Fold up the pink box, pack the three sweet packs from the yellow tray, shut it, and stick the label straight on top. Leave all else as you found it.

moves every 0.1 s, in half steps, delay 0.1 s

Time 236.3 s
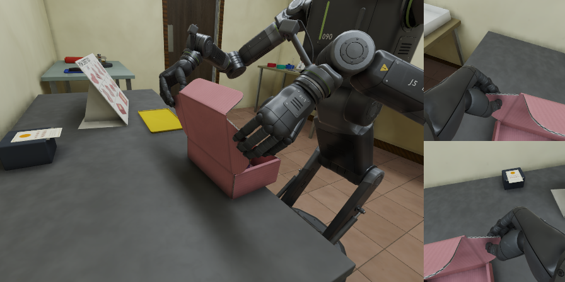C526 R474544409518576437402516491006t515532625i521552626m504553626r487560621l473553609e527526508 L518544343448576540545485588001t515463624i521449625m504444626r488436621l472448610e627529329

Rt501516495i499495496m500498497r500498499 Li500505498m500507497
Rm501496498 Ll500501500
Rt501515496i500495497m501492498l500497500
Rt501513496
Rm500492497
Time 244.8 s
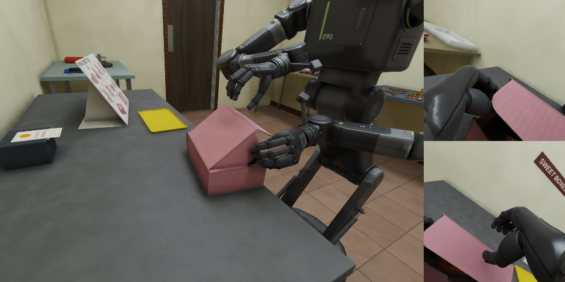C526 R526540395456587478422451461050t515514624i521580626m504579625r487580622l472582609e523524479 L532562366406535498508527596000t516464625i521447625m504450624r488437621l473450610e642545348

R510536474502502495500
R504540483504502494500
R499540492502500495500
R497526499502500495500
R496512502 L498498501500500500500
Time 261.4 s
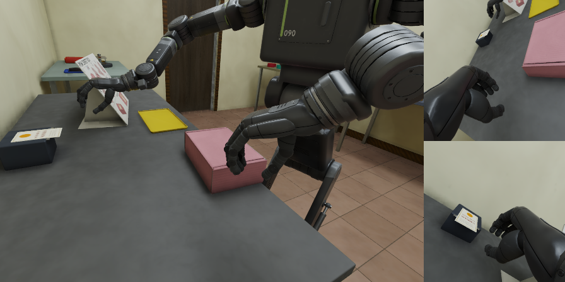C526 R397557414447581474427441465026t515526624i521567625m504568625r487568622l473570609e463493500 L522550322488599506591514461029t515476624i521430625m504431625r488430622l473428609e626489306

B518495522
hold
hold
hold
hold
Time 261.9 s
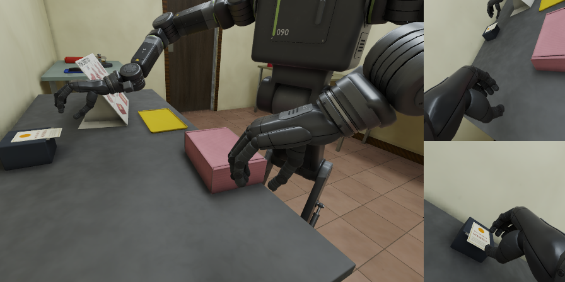C526 R395556406448581472429441462026t515526624i521567625m504568625r487568622l473570609e456493494 L523549319487599505592514465029t515476624i521430625m504431625r488430622l473428609e627489305

hold
hold
hold
hold
hold
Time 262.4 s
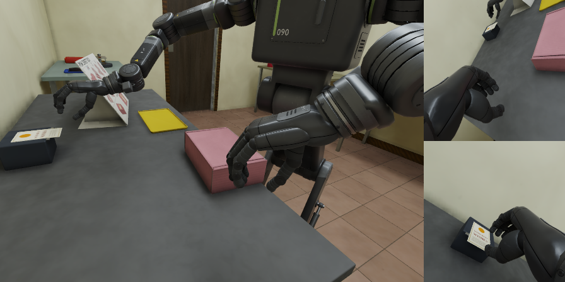C526 R394557405448581472428441462026t515526624i521567625m504568625r487568622l473570609e456493493 L522550318487599505592514465029t515476624i521430625m504431625r488430622l473428609e626489305

R502512506494500511500
R501528508488500523500
R501542508485500531500
R501540506484500533500
R502540504484500533500
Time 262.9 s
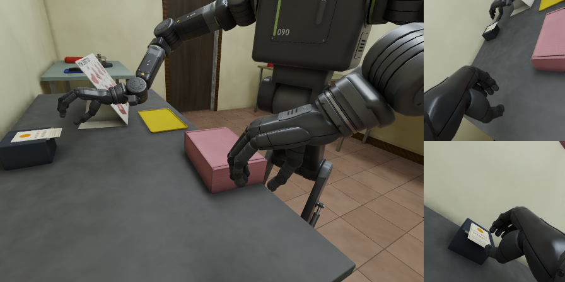C526 R393562406436570467438428467026t515526624i521567625m504568625r487568622l473570609e457499492 L522549318487599505592514465029t515476624i521430625m504431625r488430622l473428609e626489305

R500538500481500532500
R489536494481500532500
R477532488485500531500
R471520482490500522500
R470510480494500511500
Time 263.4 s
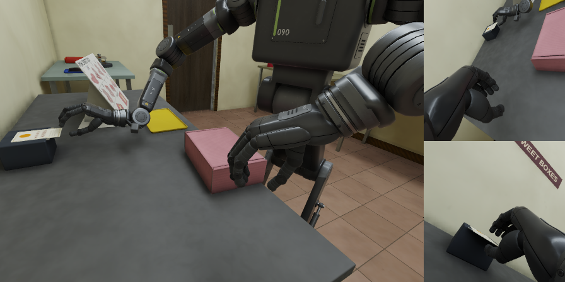C526 R389571404421544458461410479026t515526624i521567625m504568625r487568622l473570609e461517478 L522549318487599505592514465029t515476624i521430625m504431625r488430622l473428609e626489305

R469502483
R472500486
R483496492
R494496496
hold
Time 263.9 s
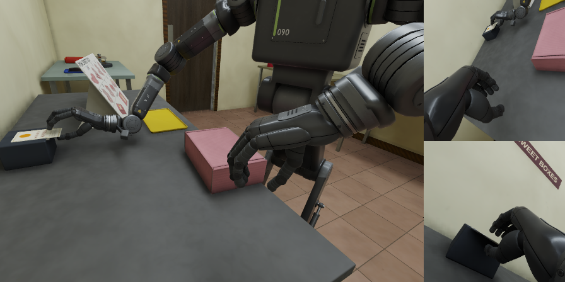C526 R383572401420542457463409480026t515526624i521567625m504568625r487568622l473570609e461520472 L522549318487599505592514465029t515476624i521430625m504431625r488430622l473428609e626489305

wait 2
Rt500505500i500496500m500496500r500495500l500495500
hold
Ri500496500m500495500r500495500l500495500
Rt500504500i500496500m500495500r500495500l500496500
Rt500504500i500496500m500495500r500495500l500496500
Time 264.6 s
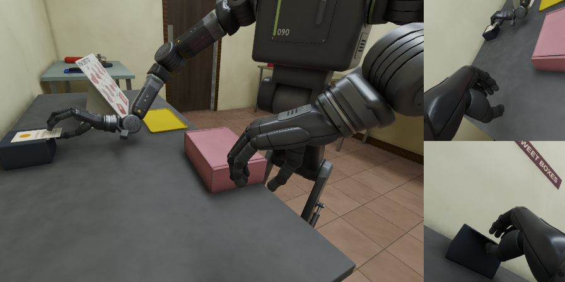C526 R383572401420542458463409480018t515531624i521563625m504564625r487563622l473565609e461520472 L522549318487599505592514465029t515476624i521430625m504431625r488430622l473428609e626489305

Rt500504500i500496500m500495500r500495500l500496500
Rt500504500i500496500m500495500r500495500l500496500
Rt499504500i500496500m500495500r500495500l500496500
Rt499504500i500495500m500495500r500494500l500496500
Rt500504500i500495500m500495500l500496500
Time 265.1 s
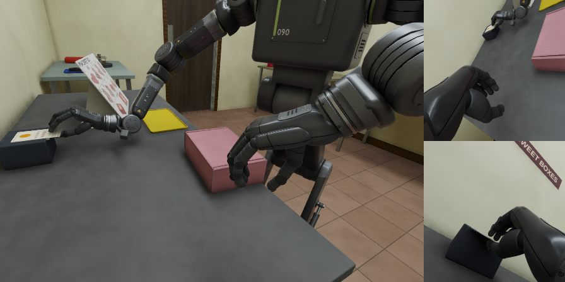C526 R383572401420542458463409480005t515537624i521557625m504555625r487555622l473559609e461520472 L522549318487599505592514465029t515476624i521430625m504431625r488430622l473428609e626489305

Rt500505500i500495500m500499500l500496500
Rt501505498i500499499m500499499l500495500
Rt502512495i499495497m500496497r501497499
Rt502519491i499491495m500493496r501496498
Rt502520492i499490496
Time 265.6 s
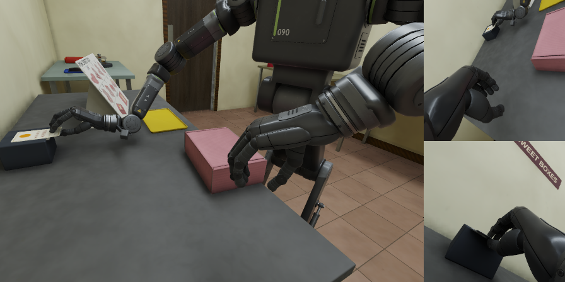C526 R383572401420542458463409480000t515540624i521554625m504554625r487552622l473552609e461520472 L523549318487599505592514465029t515476624i521430625m504431625r488430622l473428609e626489305

hold
hold
R505484502m501493497l500499500
R509466505t502517493
R514448507r501495498e484462539
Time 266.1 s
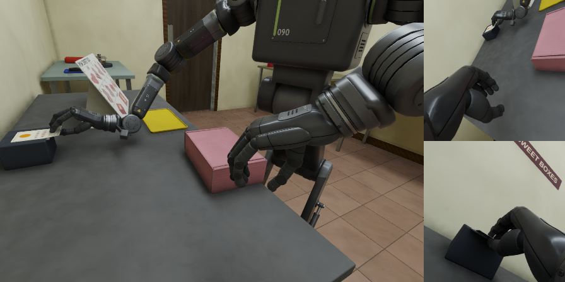C526 R383571401420542458463409480000t515542623i521553625m503553625r487552622l473551609e461519473 L522550318487599505592514465029t515476624i521430625m504431625r488430622l473428609e626489305

R517434510e485454546
R523414512i500489495r500499500e485442557
R528400514e488434564
R525404513
R519420509
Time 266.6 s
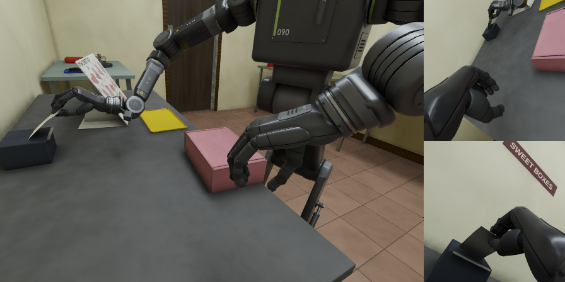C526 R387554403420542458462409480000t515543623i522553625m504553625r488548621l473550609e458507485 L522549318487599505592514465029t515476624i521430625m504431625r488430622l473428609e626489305

R511452504
R504480500
R500496500
hold
hold
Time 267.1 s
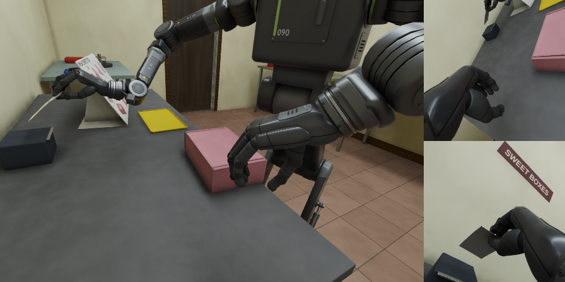C526 R390543405420542458463409480000t515543623i522553625m504553625r488548621l473550609e457501491 L522549318487599505592514465029t515476624i521430625m504431625r488430622l473428609e626489305

hold
B499500499
B493502492
B482506478
B469511460
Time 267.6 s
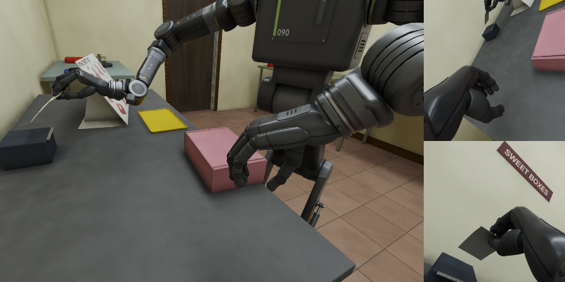C526 R390544407419543459462410481000t515543623i522553625m504553625r488548621l473550609e461501495 L522550320488599505592514463029t515476624i521430625m504431625r488430622l473428609e626489306

B457515445
Rt501515494m501492496 B447519435
B442521429
B441522428
B444521429
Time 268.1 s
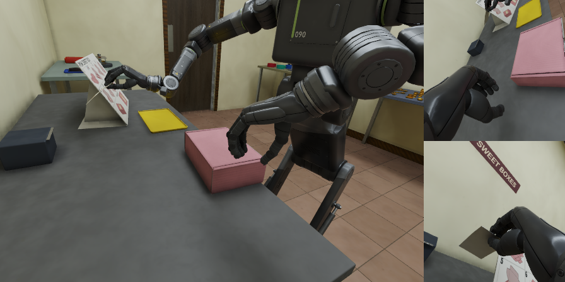C526 R416543459412542477459409490000t515543623i522553625m504553625r488548621l473550609e506501531 L526549345488599507582514444029t515476624i521430625m504431625r488430622l473428609e623489308

Ri498488495m501491495 B449519435
B457516445
Rt504514494 B467512459
B479507474
hold
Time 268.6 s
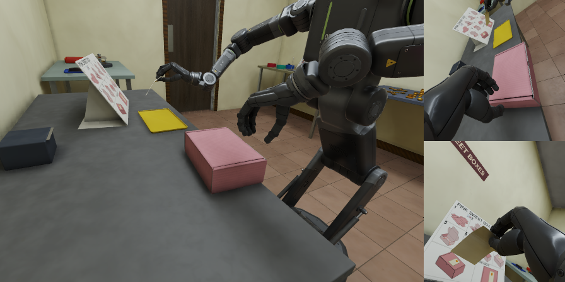C526 R448543499409542494458409498000t514543623i522553625m504553626r488548621l473550609e546501550 L533549365490599510569514429029t515476624i521430625m504431625r488430622l473428609e621489310

hold
hold
hold
hold
hold
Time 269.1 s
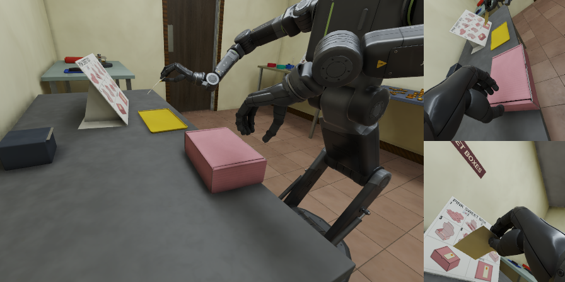C526 R447544500410542495458409498000t514543623i522553625m504553626r488548621l473550609e546501550 L532550366491599510569514429029t515476624i521430625m504431625r488430622l473428609e621489310

hold
hold
hold
hold
Rt505514495m500491495
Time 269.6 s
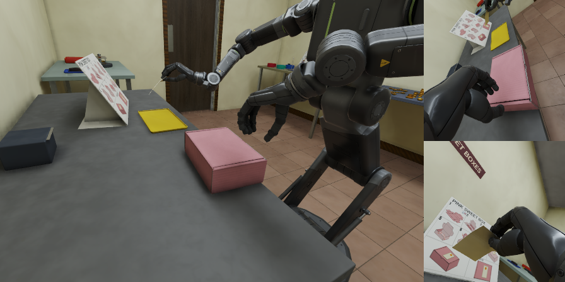C526 R448543500409542495458409498000t514543623i522553625m504553626r488548621l473550609e546501550 L532549366490599510569514429029t515476624i521430625m504431625r488430622l473428609e621489310

R510498487
R533498451500496500500
R555498415500492500500
R567498397500490500500
R569500392500488500500
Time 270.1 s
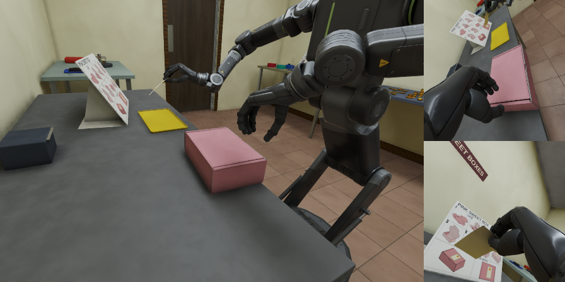C526 R453543492410542493458409497000t514543623i522553625m504553625r488548621l473550609e546502549 L532549366490599510569514429029t515476624i521430625m504431625r488430622l473428609e621489310

R569500392500488500500e488530472
R568500394500490500500e486532467
R566500395500490500500e487538460
R567500397500490500500e490542456
R568500394501488502500e490544452
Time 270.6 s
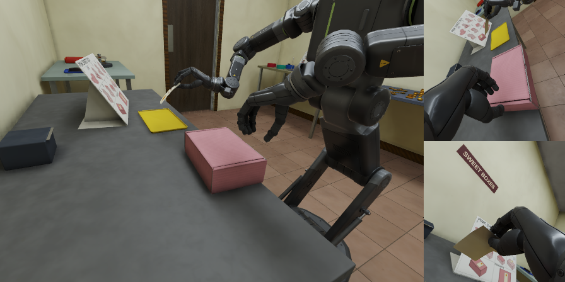C526 R470544465411543485458410493000t514543623i522553625m504553625r488548621l473550609e543511542 L532549366490599510569514429029t515476624i521430625m504431625r488430622l473428609e621489310

R568500394501488502500e490546446
R566500395500488500500e492546440
R567500397498490501500t506514494m501490494e494546435
R567500397498490501500e496546430
R567502397500490500500
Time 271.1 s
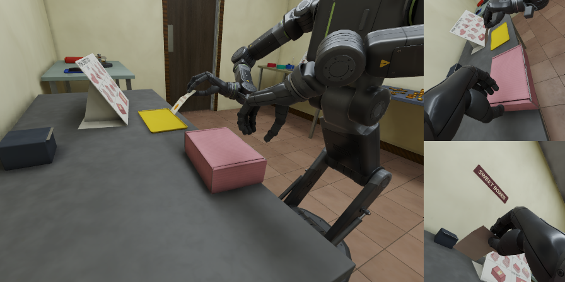C526 R488544436412542476460409489000t515543623i522553625m504553625r488548621l473550609e541524524 L532549366490599510569514429029t515476624i521430625m504431625r488430622l473428609e621489310

R565500398500488500500
R567500397500488500500e504540420
R565500398500488500500e506536414
R567500397500490500500e509532411
R567500397500490500500e516530410
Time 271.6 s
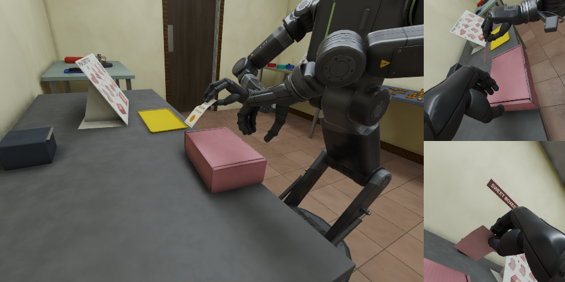C526 R504545410415542469461409485000t515543623i522553625m504552625r488548621l473550609e543534504 L533550366490599510569514429029t515476624i521430625m504431625r488430622l473428609e621489310

R561498408500490500500e517524419
R536498447
hold
hold
hold
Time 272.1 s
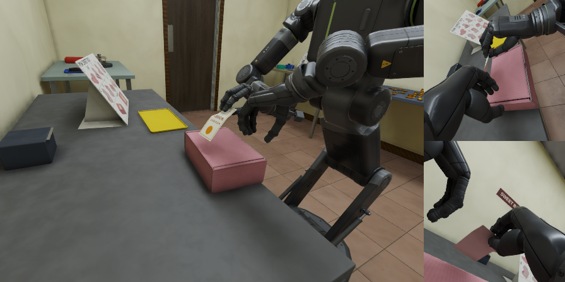C526 R514545394416542465461409483000t515543623i522553625m504552625r488548621l473550609e545538493 L533550365490599510569514429029t515476624i521430625m504431625r488430622l473428609e621489310

R499498503
hold
Ri498488495
R499498503
hold
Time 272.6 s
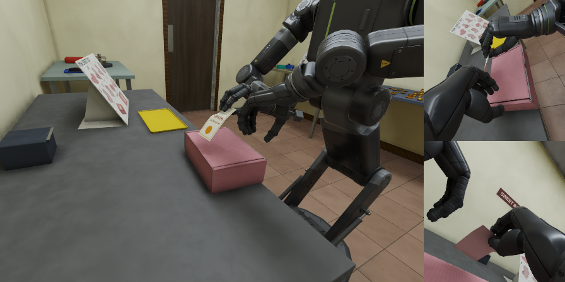C526 R514545395417542464461409483000t515543623i521553625m504552625r488548621l473550609e545538493 L533550366490599510569514429029t515476624i521430625m504431625r488430622l473428609e621489310

hold
hold
R501520502 L476500506500508500500
R504540500 L449504509497516499500
R511550504 L428508514497522497500
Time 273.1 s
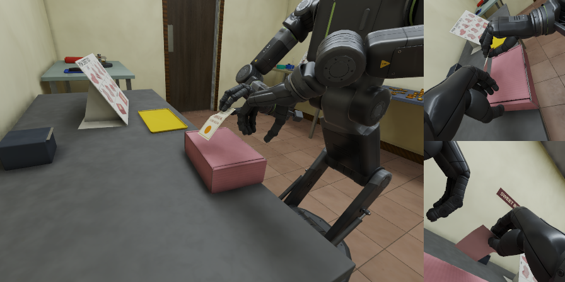C526 R513546395416542464462409483000t515543623i521553625m504552625r488548621l473550609e545538493 L531550366490599510568514428029t515476624i521430625m504431625r488430622l473428609e619490311

R517544510 L419508513497524497500
R523540514 L421506515497522499500
R528536514e513510501 L436504513497518499500
R527538512 L465502509497512499500
R526538510
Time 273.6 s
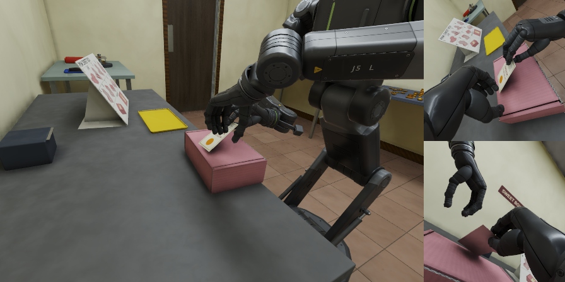C526 R518559397417542464461409483000t515543623i521553625m504552625r488548621l473550609e550542493 L512552369495599510553511416029t515476624i521430625m504431625r488430622l473428609e597495322

R521540508t505513495
R517536508
R507524506 L501498502
hold
hold
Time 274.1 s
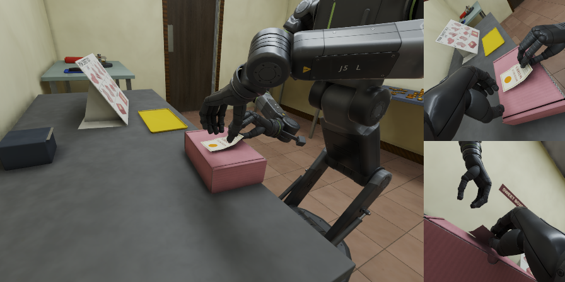C526 R522567398416542464462409483000t515542623i521553625m504552624r488548621l473550609e554544493 L512552369495599509552511415029t515476624i521430625m504431625r488430622l473428609e597495322

hold
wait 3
Rm501492496r500498499 L502496504
hold
hold
L501498502
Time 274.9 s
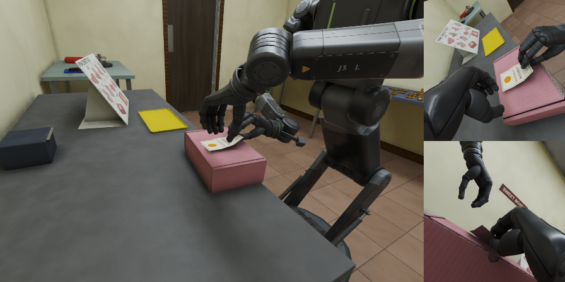C526 R522567398417542465461409483000t515542623i521553625m504551624r488548621l473550609e554544493 L511552369495599509552510415029t515476624i521430625m504431625r488430622l473428609e597495322

hold
R502498504500498500500 L500498504
R501498508500494500500 L497504512500502500500
R501498513500490500500 L494512520498504501500
L491518526497506499500
L490516526497506499500
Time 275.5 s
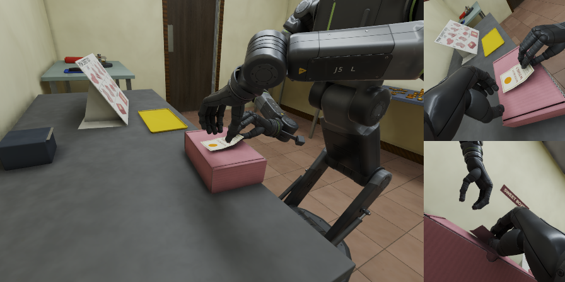C526 R522567399418542461462409481000t515542623i521553625m504551624r488548621l473550609e552543496 L510554371495599509550510414029t515476624i521430625m504431625r488430622l473428609e595496324

L495510518
R501498502 L500502509
Le499492498
hold
hold
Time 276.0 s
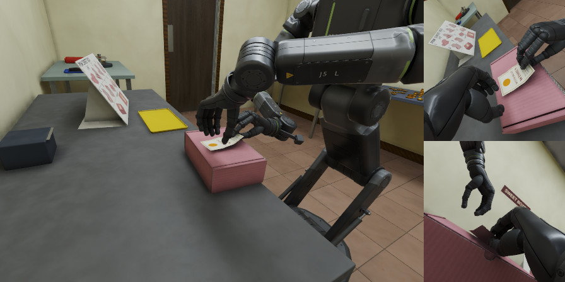C526 R522567399418542461462409481000t515542623i521553625m504551624r488548621l473550609e552543496 L509556374496600508548509413029t515476624i521430625m504431625r488430622l473428609e593496326

hold
L500508530495506498500
Rt503513495i499487494m501493496r501498499 L499518559491512495500
L498528581489516494500
L495534579489514496500
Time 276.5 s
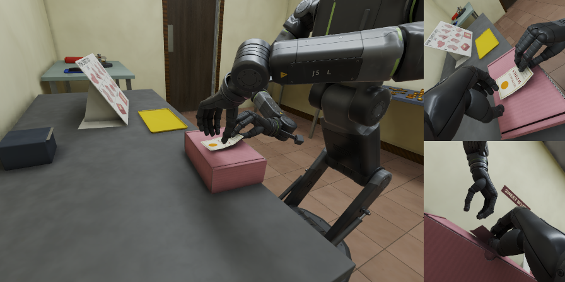C526 R522567399418542461462409481000t515542623i520553625m505551624r488548620l473550609e552543496 L509558381498600505544505410029t515476624i521430625m504431625r488430622l473428609e587497330

L494534561492508497500
L494532537496504500500
L497530519
L498530512e493512514
Ri500488495m500494497 L501526506
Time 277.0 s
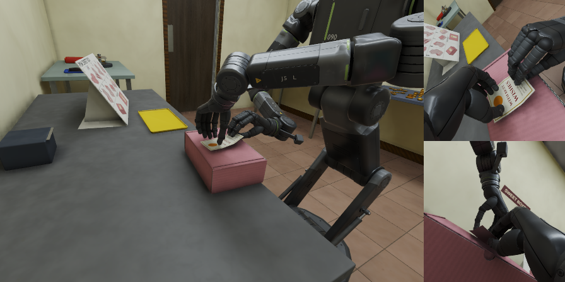C526 R522567400418542461462409481000t515542623i520553625m505551624r488547620l473550609e552543496 L508567392500600500539500408029t515476624i521430625m504431625r488430622l473428609e582501337

L499518503
Ri500489495r499501501 Li500500501
L503512501t499499500
L504512498
Lt499498500
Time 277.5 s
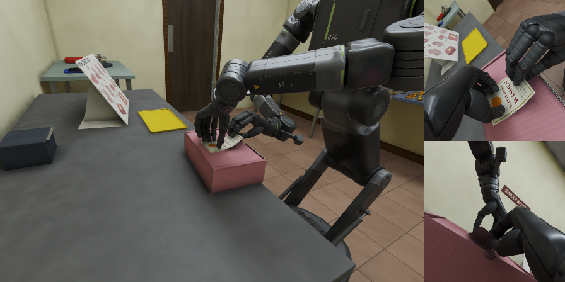C526 R522567400418542461462409481000t515541623i520552624m505552625r488547621l473550609e552543496 L507569393499600501539501408030t516477625i521432625m504431625r488430622l473428609e582501338

Rr500499500 Li500498501
Rt502507498i500495498m500497498 Lt498497500i500497501
R500494500t500501500i500500501m500499500r500500499
R500492500t500499500i500501500m500501500r500501500l500501500
R498490501t500499500i500502500m500502500r500502500l500502500 Lt499497499
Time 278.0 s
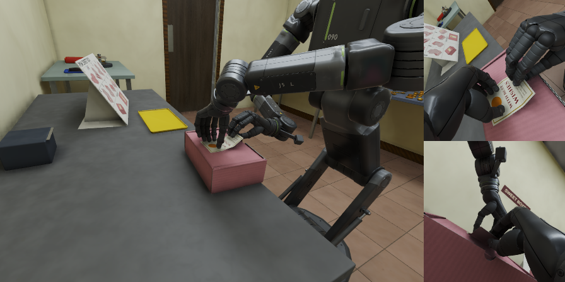C526 R522567399418542461462409481000t515540624i520552625m505552625r488547621l473550609e552543496 L507569392499600501539501408029t515476625i521432625m504431625r488430622l473428609e582501338

R498490501t500499499i500503499m500503499r500503500l500503500 Li500496500
R498490501t500500499i500504500m500503500r500504500l500504500
R500490500t500494499i500509501m500510501r500511500l500510500 Lt499499500
R500492500t500488499i501512501m500513501r500515501l499515500 Lt499500500i500496501
R497492499t501488499m499511500l500511500
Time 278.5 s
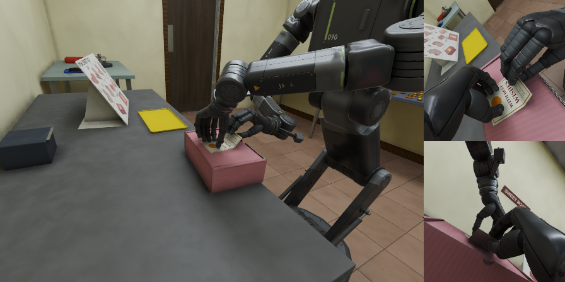C526 R521565399418542461462409481014t514531624i520560625m505560625r487556621l473559609e552542496 L507569392499600501539501408027t515474624i521431625m504431625r488430622l473428609e582501338

R497492499t501491499i501506500r500509501l500509500 Lm499499500
R498492501r500505500 Lt500501500
Lt500502500
R505498502t501501500
R513498505t500503500 Lt500502501
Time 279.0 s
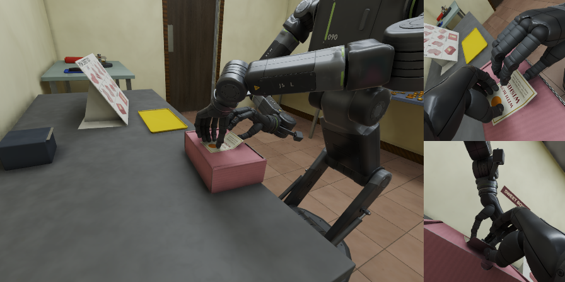C526 R520564399418542461462409481035t515519623i521568625m504568625r487569622l473571609e551542496 L507569392499600501539501408028t515474624i521431625m504431625r488430622l473428609e582501338

R518498507t500505500 Lt500503501i499497502
R524496509t500506500
R526498509t500507500e502500506 Li499497501
R526498509t501507500
R520496506 Lt498502500m501500500
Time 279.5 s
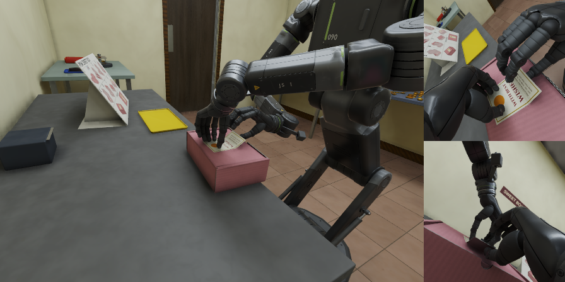C526 R524564401418542461462409481032t515521625i521568625m504568625r487569622l473571609e552542497 L508569393500600501539501408030t516476624i521430626m503430625r488430622l473428609e582501338

R515496504t501506499
Rt500502500 Lt497502500i500499500
Rt499499500
R498500501
Li501500500
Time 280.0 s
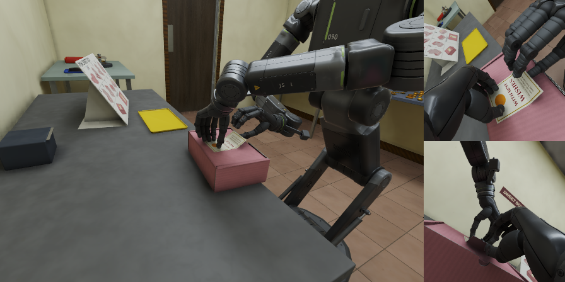C526 R526563401418542461462409481027t515526624i521568625m504568625r487569622l473571609e553543497 L507569393499600501539501408031t515476624i520429626m504430625r488430622l473428609e582501338

hold
R500500500 Lt497501501
Li500501500
R500500500
hold
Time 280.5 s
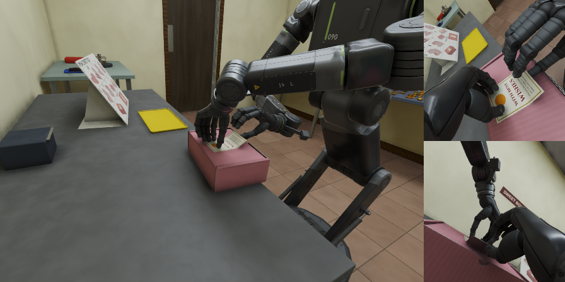C526 R526564402418542461462409481028t515525624i521568625m504568625r487569622l473571609e553543498 L507569393500600500539500408030t515475625i521429626m504430625r488430622l473428609e582501338

Lt497502500i500501499
Li500502499
L501512497
R503500501 L496510495502504499500
R505500502 L492510492502506499500t497503500m499500500
R508500503 L491510493502508499500
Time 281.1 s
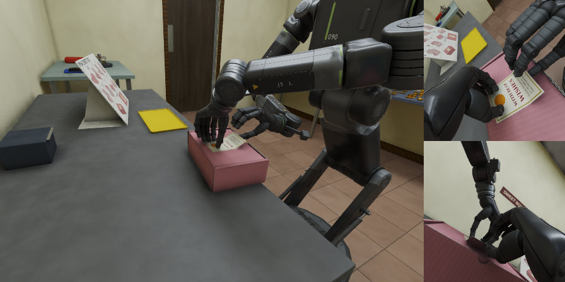C526 R527564402418542461462409481028t515525624i521568625m504568625r487569622l473571609e553543498 L507569392500600500538500408029t514475624i521431625m504430625r488430622l473428609e581501339

R511498504 L491510493500508500500
R511498504 L489510494500508500500i500500501
R509498505 L490510491500508500500t500501500i500499500
R505500502 L493510494t501495499i500501500m500501500
R503500501 Lt502491499i500503500m501502500
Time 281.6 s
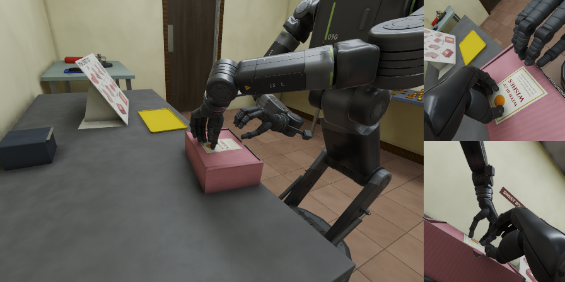C526 R529564403418542461462409481028t515525624i521568625m504568625r487569622l473571609e554543498 L503569391500600500532500405030t514476624i521431625m504431625r488430622l473428609e578502343

Lt502490498i500504499
hold
Lt500499500i500502500
Lt500503501i500500501m500498501
Lt499509502i500496501m499496501
